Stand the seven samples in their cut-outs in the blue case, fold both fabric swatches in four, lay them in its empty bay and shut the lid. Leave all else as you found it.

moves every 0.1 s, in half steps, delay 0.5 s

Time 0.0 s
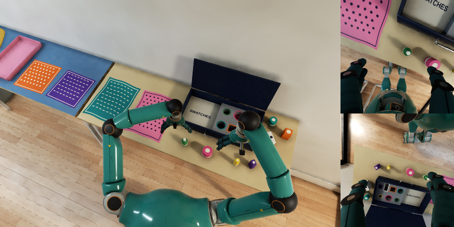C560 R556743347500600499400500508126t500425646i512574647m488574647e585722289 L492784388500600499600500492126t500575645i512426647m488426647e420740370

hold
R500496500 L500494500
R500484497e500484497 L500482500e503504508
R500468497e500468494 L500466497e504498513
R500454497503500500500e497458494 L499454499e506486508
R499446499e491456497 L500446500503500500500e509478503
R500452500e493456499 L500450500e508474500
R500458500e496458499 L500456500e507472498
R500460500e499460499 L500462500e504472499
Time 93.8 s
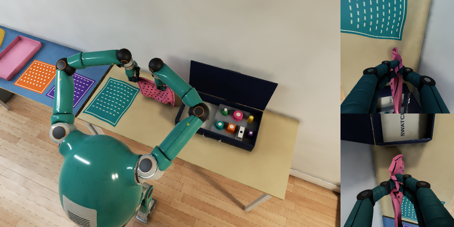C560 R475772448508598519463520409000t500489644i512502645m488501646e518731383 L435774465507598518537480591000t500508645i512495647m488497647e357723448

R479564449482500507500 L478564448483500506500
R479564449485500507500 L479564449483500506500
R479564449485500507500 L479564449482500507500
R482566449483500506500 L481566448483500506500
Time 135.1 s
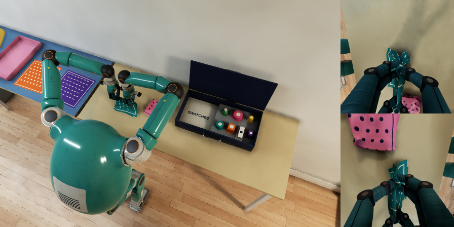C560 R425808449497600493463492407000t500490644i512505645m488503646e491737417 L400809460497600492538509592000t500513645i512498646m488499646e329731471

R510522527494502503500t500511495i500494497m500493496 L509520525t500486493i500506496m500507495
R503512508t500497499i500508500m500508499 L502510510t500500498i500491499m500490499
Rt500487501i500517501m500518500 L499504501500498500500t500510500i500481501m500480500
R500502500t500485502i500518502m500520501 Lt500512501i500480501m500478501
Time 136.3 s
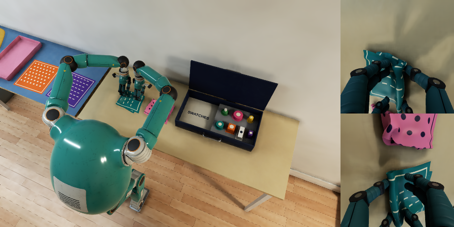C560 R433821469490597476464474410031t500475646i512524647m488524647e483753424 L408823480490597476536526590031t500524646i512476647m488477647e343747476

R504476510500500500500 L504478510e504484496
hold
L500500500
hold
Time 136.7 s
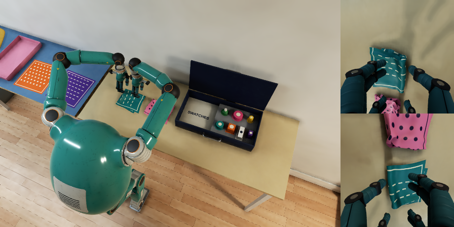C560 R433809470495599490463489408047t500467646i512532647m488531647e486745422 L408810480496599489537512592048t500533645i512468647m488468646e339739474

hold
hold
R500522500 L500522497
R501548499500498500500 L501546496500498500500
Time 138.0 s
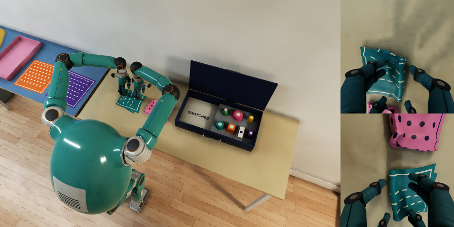C560 R435821470496599490466489407048t500467646i512532647m488532647e486750422 L410823480496599489535512593048t500533645i512468647m488468646e341744475

Rt500505500i500495500m500495500 L499506499500500500500t500495500i500505500m500505500
Rt500505500i500495500m500495500 Li500505500m500505500
Rt500505500i500495500m500495500 L499506499t500495500i500505500m500505500
Rt500505500i500495500m500495500 Lt500495500i500505500m500505500
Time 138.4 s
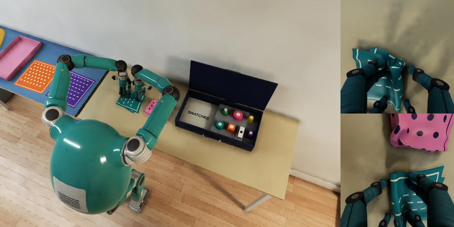C560 R435825471496599490466489407040t500470646i512528647m488528647e486753423 L410827480496599490535511593041t500530645i512472647m488472646e341746476

Rt500505500i500495500m500495500 Li500505500m500505500
Rt500505500i500495500m500495500 Lt500496500i500505500m500505500
Rt500505500i500495500m500495500 Lt500496500i500505500m500505500
Rt500505500i500495500m500495500 Lt500496500i500505500m500505500
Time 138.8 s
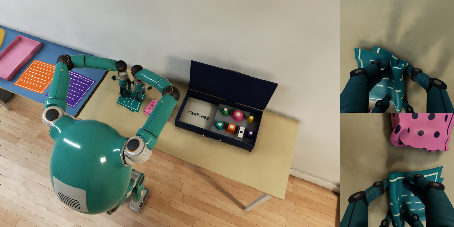C560 R435825471496599490466490407030t500475645i512523647m488523647e486753423 L410827480497599491535510593032t500526645i512477647m488477646e341746476

Rt500505500i500495500m500495500 Lt500496500i500505500m500505500
Rt500505500i500495500m500495500 Lt500496500i500505500m500505500
Rt500505500i500495500m500494500 Lt500496500i500505500m500505500
Rt500505500i500495500m500494500 Lt500496500i500506500m500505500
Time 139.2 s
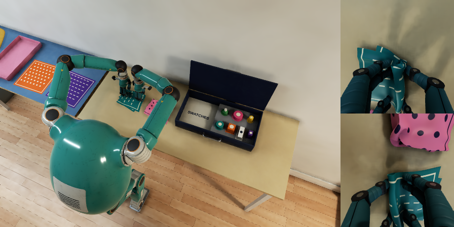C560 R435825471496599490466489407020t500481645i512518647m488517647e486753423 L410827480496599490535510593022t500522645i512482647m488482647e341746476

Rt500505500i500495500m500494500 Lt500496500i500506500m500505500
Rt500505500i500495500m500494500 Lt500495501i500506500m500506500
Rt500506500i500494500m500493500 Lt500495500i500504499m500506500
Rt500506499i500494499m500493499 Lt500495500i500501499m500506500
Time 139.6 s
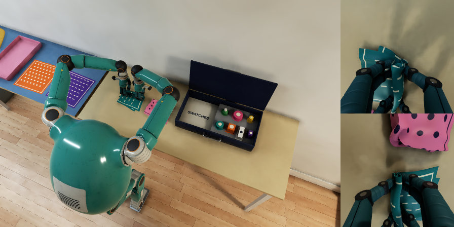C560 R434825470496599490466489407010t500486645i512514647m488513647e486753423 L410827480496599490535511593015t500518645i512485647m488487647e341746476

Rt500501499i500493499m500496499 Lt500493499m500507499
Ri500492499m500497498 Lm500505499
Rt500508497i500494498m500492497 Lt500493499m500502499
Rt500517493i500489494m500487494 Lt500491496i500507498m500509496
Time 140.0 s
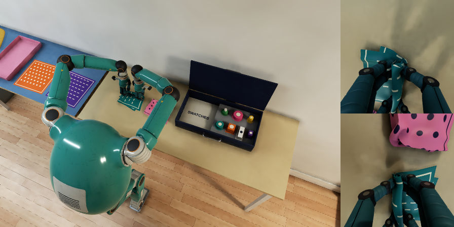C560 R434825470496599490466489407003t500489646i512510647m488509648e486753423 L410827480496599490535511593008t500515646i512488648m488491647e341746476

Rt500524488i500484491m500482491 Lt500484492i500513495m500515493
Rt500524487i500482490m500481490 Lt500478487i500518492m500520490
Ri500483491
hold
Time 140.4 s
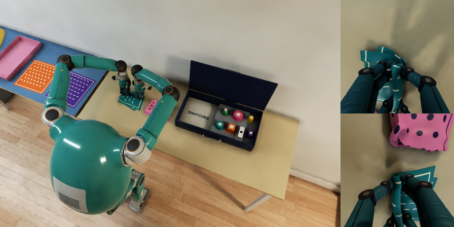C560 R434825470496599490466489407002t500488647i512507648m488507648e486753423 L410827480496599490535511593003t500511646i512488647m488493648e341746476

R501504499 L499504499
R497484492501500499500 L497484492501500501500
R494458480504500499500 L493458482503500500500
R490432470507500498500 L490432473506500497500
R488416463507500498500e515440481 L487416465508500497500e471444486
R487412459506500497500 L484410459508500497500e471436481
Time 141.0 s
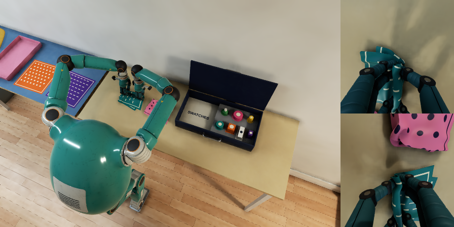C560 R434825471496599490466489407000t500491646i512506647m488506647e486753423 L410827480496599490535511593000t500509645i512491646m488494647e341746476

R485412458507502496500 L484412456507500498500
R487412459506502497500 L485412461507500498500
R487410462504502499500 L487410465504500499500
R489408468 L488408472501502499500
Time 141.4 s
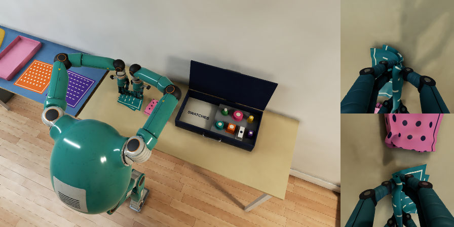C560 R433817467497600493466492406000t500491646i512506647m488506647e489747421 L408819477497600492535508593000t500509645i512491646m488495647e338741475

R491408475500502500500 L491408478500504500500
R493420479500504500500 L494420483
R495436485 L496436487499502501500
R497462492 L496462493
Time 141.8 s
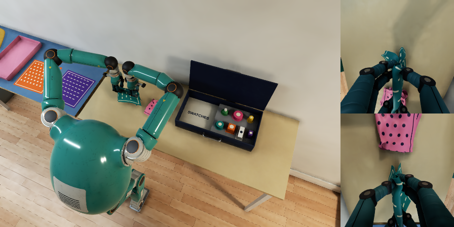C560 R430798458499600499465498406000t500491646i512506647m488506647e491734416 L405799468499600499535501594000t500509645i512491646m488495647e331728471

R499486499 L499486499
hold
hold
hold
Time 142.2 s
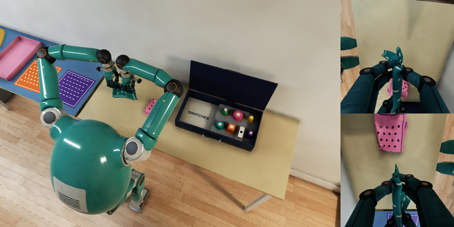C560 R428778452500600500463500407000t500491646i512506647m488506647e491724411 L403779463500600500537500593000t500509645i512491646m488495647e328720467

hold
B500497500
B500493500
B500489500
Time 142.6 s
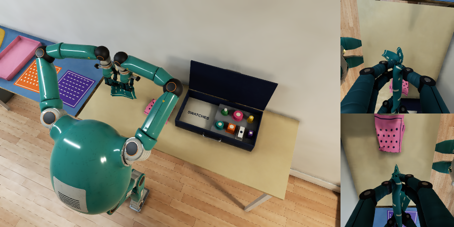C560 R428773451500600500463500407000t500491646i512506647m488506647e490722411 L403774462500600499537501593000t500509645i512491646m488495647e328719466

B500485500
R501500499 B500481500
L500500500 B500477500
B500474500
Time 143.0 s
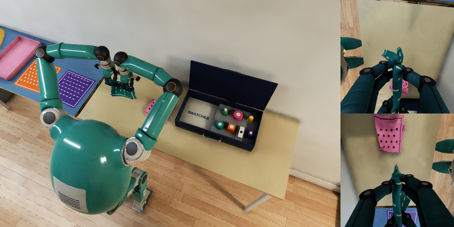C560 R428773451500600500463500407000t500491646i512506647m488506647e490722411 L403774462500600499537501593000t500509645i512491646m488495647e328719465

B500471500
B500468500
B501466500
B501465499
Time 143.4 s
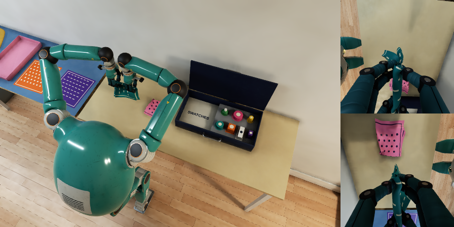C560 R435773448500600500463500407000t500491646i512506647m488506647e498722407 L410774459500600499537501593000t500509645i512491646m488495647e337719462

B500463499
B500462500
B500462500
B500463500
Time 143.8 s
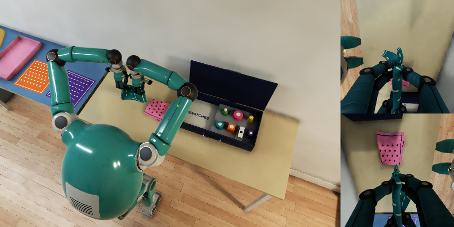C560 R445773444500600500463500407000t500491646i512506647m488506647e508722403 L420774455500600499537501593000t500509645i512491646m488495647e346719458

B501464500
B501465500
B500466500
B500468500
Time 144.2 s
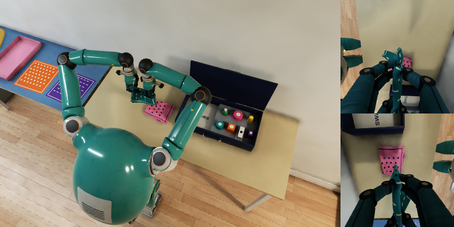C560 R460773438500600500463500407000t500491646i512506647m488506647e523722397 L436774449500600499538501593000t500509645i512491646m488495647e361719453

B500471500
B500475500
B500478500
B500482499
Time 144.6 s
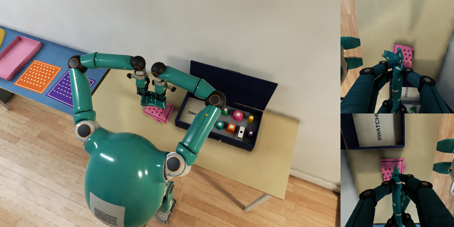C560 R477773432500600500463500407000t500491646i512506647m488506647e541722390 L452775443500600499538501593000t500509645i512491646m488495647e379719445

B500486499
B500490500
B500494501
hold
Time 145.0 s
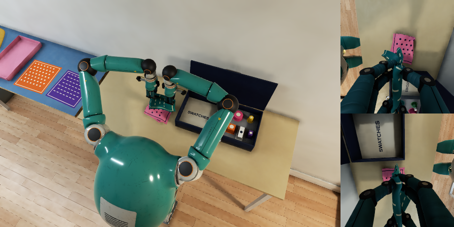C560 R488773427500600500463500407000t500491646i512506647m488506647e552722386 L464774438500600499538501593000t500509645i512491646m488495647e390719441

hold
hold
L500500500
R503500500 L503500500
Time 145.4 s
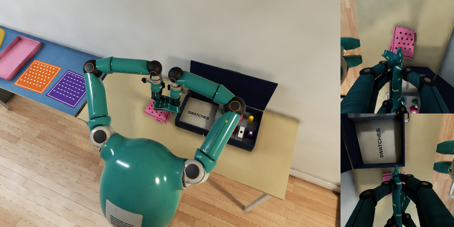C560 R494773425500600500463500407000t500491646i512506647m488506647e556722384 L469774436500600499538501593000t500509645i512491646m488495647e394719440

R525500491 L525500491
R555500481 L555500481
R580500474 L579500473
R591500471 L591500469
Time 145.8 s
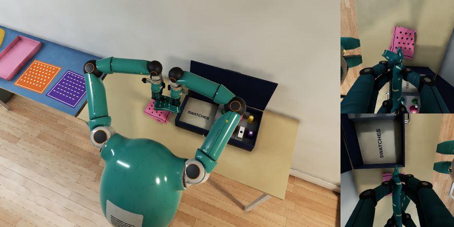C560 R494773425500600500463500407000t500491646i512506647m488506647e556722384 L469774436500600499538501593000t500509645i512491646m488495647e394719439

R593500470 L594500469
R593500470 L593500470
R590512470499500499500 L591512471e590498479
R584528473e547518437 L584528473
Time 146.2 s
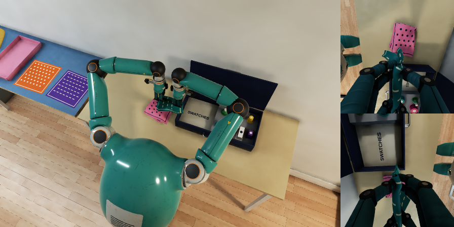C560 R501773422500600500463500407000t500491646i512506647m488506647e564723378 L477775433500600499538501593000t500509645i512491646m488495647e405718440

R561556483e533522457 L561554483
R531580497 L532580495
R513594510 L514596508
R509594517 L507596518
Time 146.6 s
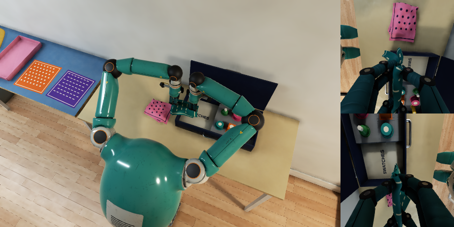C560 R519773416499600500463500407000t500491646i512506647m488506647e575726367 L495775427499600499538501593000t500509645i512491646m488495647e421717438

R512590531 L512590531
R518584545 L518584545
R522576558e493532530 L522576555
R524568562 L524570562
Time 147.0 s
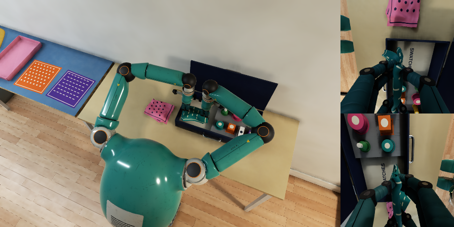C560 R533787412500600500463500407000t500491646i512506647m488506647e583733358 L509789423499600499537501593000t500509645i512491646m488495647e436724437

R521556556 L522556558
R519546546 L518546548
R516534541 L516536541
R515530536 L515530536t500480489
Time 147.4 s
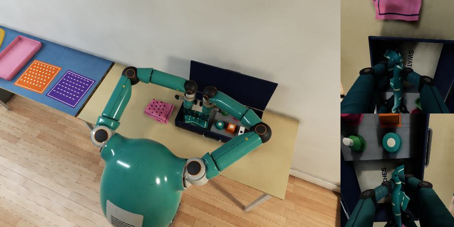C560 R536807420500600499463499407000t500491646i512506647m488506647e583742364 L512808431499600499538501593000t500509645i512491646m488495647e440736439

R508522524t500517491i500489494m500487493 L509520522t500485492i500510495m500512494
R503512508t500501497i500503498m500502498 L503512508t500500497i500498499m500498498
R501504501t500488499i500514500m500514499 Lt500513500i500488501m500485500
Rt500484500i500516500m500517500 L500502500t500515501i500486501m500482500
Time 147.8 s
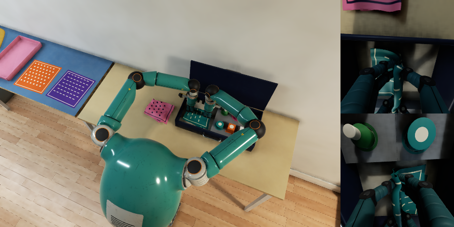C560 R540817431500600499463499407000t500491646i512506647m488506647e580747370 L516819441499600499538501593000t500509645i512491646m488495647e443743440

Rt500483501i500516501m500517500 Lt500516502i500485502m500482501
R500496500t500492501i500508501m500509501 L500498500t500507500i500493500m500491500
R500472500499500501500t500498500i500503500m500503500 L500474500499500501500t500502500m500497500
R500442500494500503500 L500442500494500503500
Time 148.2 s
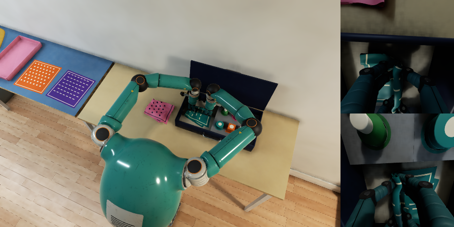C560 R542822436500600500463499407000t500491645i512507646m488507647e579750373 L518824446500600499538501593000t500509645i512491646m488494647e446748439

R500416500492500503500i500499500m500499500 L501416501492500503500m500501500
R497404500490500504500t500497500i500503500m500503500 L499404501490500504500t500503500i500497500m500497500
R477412506490500504500t500491500i500509500m500508500 L477410506490500504500t500509500i500491500m500492500
R448430514492500503500t500492500e464466535 L449430512492500503500
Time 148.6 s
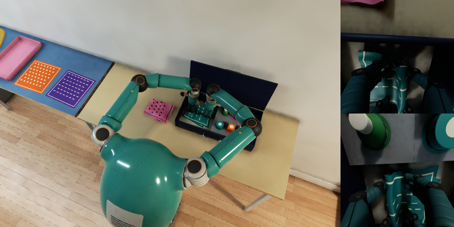C560 R542822436500600499462499407032t500475645i512524647m488524646e579749373 L518823446499600499538501593031t500525645i512477647m488476647e446747439

R421460521494500500500m500506500e453476546 L420462520m500494500
R404488524497500500500e447488552 L401488524
R397506523 L396506525499500501500
R397504526 L397504526
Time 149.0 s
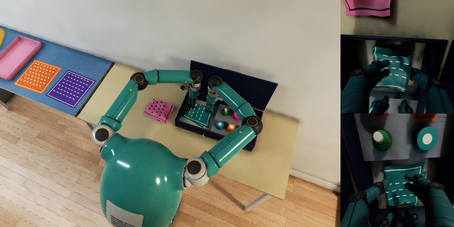C560 R542806436497600495463494407031t500475645i512524647m488524647e578744373 L518807447497600494537506592031t500525645i512476646m488476647e446741437

R397504526 L397504526
R396504525 L396504525
R397504523 L396504525e405494500
R399504525 L397506526e409492493
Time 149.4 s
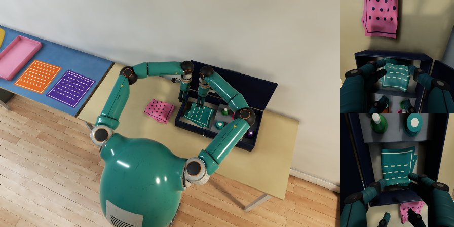C560 R527796440496599490463489408047t500467645i512532647m488531647e568739382 L502798450496599491537510592047t500533645i512468646m488469647e431734443

R408504523 L408504523e419500492
R424502518 L424502518e436504491
R454502511 L454502511
R483502503 L483502503
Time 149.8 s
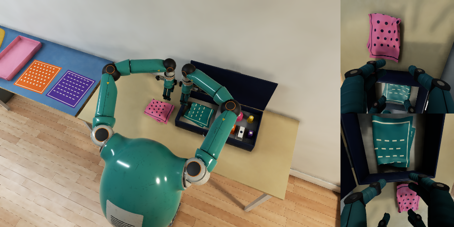C560 R501797446496599490463489408047t500467645i512532647m488532647e549740396 L477799457496599490537510592048t500533645i512468646m488468647e403733446

hold
hold
R500530500500498500500 L499528499
R499562499 L497560497500498500500
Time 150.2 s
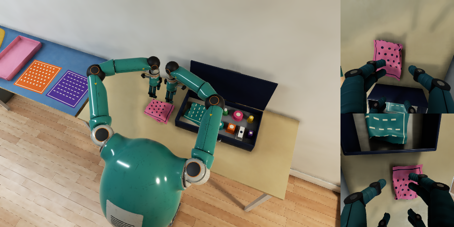C560 R484798451496599490463489408047t500467645i512532647m488532647e537741401 L460799461496599490537510592048t500533645i512468646m488468647e390733445

R499584496500496500500 L497582494500496500500
R500588494500496500500 L498586493500496500500
R500574497500496500500 L498574493
R499554499 L500554497500498500500
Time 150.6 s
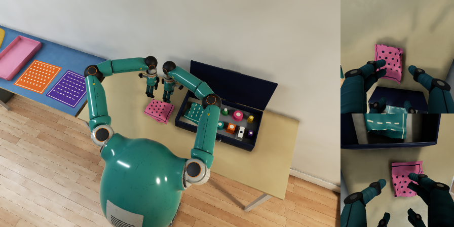C560 R482798451496599490463489408047t500467645i512532647m488532647e535742402 L458800462496599490537511592048t500533645i512468646m488468647e389734445

R499542499 L499540499e507512504
R500536500t500504500i500496500m500496500 L499536499t500496500i500504500m500504500
R501524501t500505500i500495500m500495500 L500524500t500495500m500505500
R500512500m500495500 L500512500t500495500i500505500m500505500
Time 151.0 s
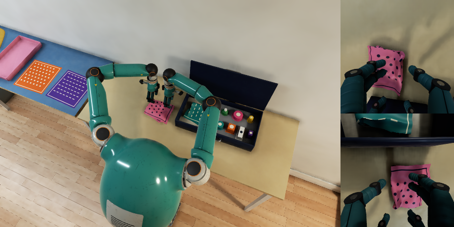C560 R482816450496599489465489407047t500467645i512532647m488532647e536751403 L457818460496599490535511593048t500533645i512468646m488468647e389742447

Rt500505500i500495500m500495500 L500506500t500495500i500505500m500505500
Ri500495500m500495500 L499506499t500495500m500505500
Rt500505500i500495500m500495500 Lt500495500i500504500m500505500
R501504499t500504500i500495500m500495500 Lt500495500i500504500m500505500
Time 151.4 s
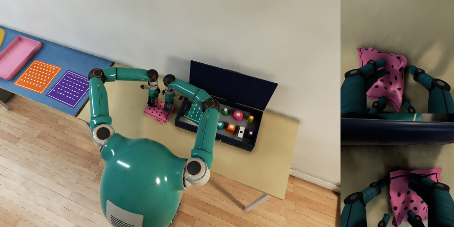C560 R482824450496599490466489407047t500468645i512532647m488531647e535755403 L457826460496599490535511593047t500533645i512468646m488469647e390744448

Rt500504500i500495500m500495500 Lt500495500i500504500m500505500
Rt500504500i500495500m500495500 Li500504500m500505500
Rt500504500i500495500m500495500 Lt500496500i500504500m500505500
Rt500504500i500495500m500495500 Lt500496500i500504500m500505500
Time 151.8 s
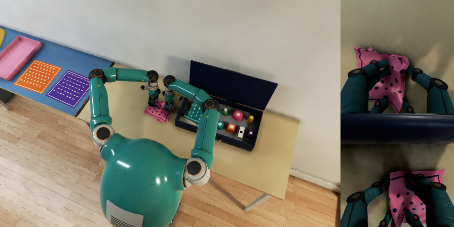C560 R482825450496599490466490407035t500473645i512525647m488524647e535755403 L457827460496599491535510593035t500527645i512474646m488476647e390745448

Rt500504500i500495500m500495500 Lt500496500i500504500m500505500
Rt500504500i500495500m500495500 Lt500496500i500504500m500505500
Rt500504500i500495500m500495500 Lt500496500i500504500m500505500
Rt500504500i500495500m500494500 Lt500496500i500505500m500506500
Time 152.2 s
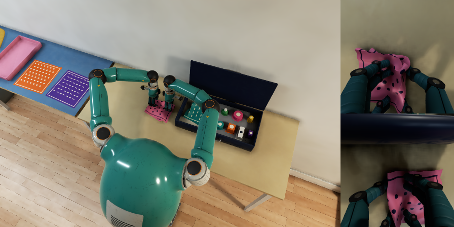C560 R482826450496599490466490407025t500477645i512520647m488519647e535756403 L457827460496599491535510593026t500523645i512478646m488481647e390745448

Rt500504500i500495500m500494500 Lt500496500
Rt500504500i500495500m500494500 Lt500496500i500505500m500506499
Rt500505500i500494500m500493499 Lt500495500i500505500m500506499
Rt500505500i500494500m500493499 Lt500495500i500505500m500506499
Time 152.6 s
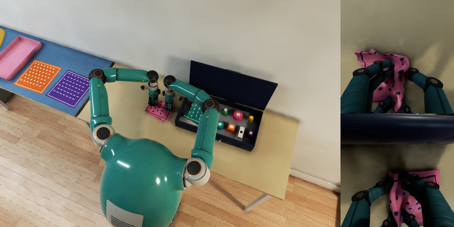C560 R482826450496599490466489407017t500481645i512516647m488515647e535756403 L457827460496599490535510593019t500520645i512481646m488485647e390745448

Rt500505500i500494499m500493499 Lt500495500i500505500m500506500
Rt500506499i500493499m500494499 Lt500494500i500506500m500506500
Rt500507499i500493499m500494500 Lt500494499i500506499m500502499
Rt500502500i500494500 Lt500493499i500507499m500501499
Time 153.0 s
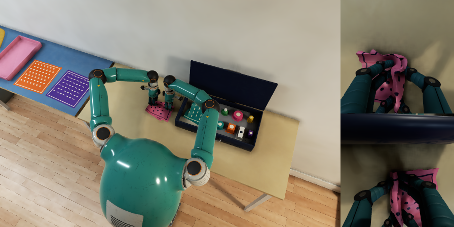C560 R482825450496599490466489407010t500484646i512512647m488511647e535756403 L457827460496599490535511593012t500516645i512485647m488489647e390745448

Rt500506498i500496498m500496498 Lt500493499i500507499
Rt500515494i500489495m500489495 Lt500498499i500504499
Rt500523488i500483491m500484491 Lt500491496i500508497m500509497
Rt500525487i500482491m500482491 Lt500483491i500515493m500516493
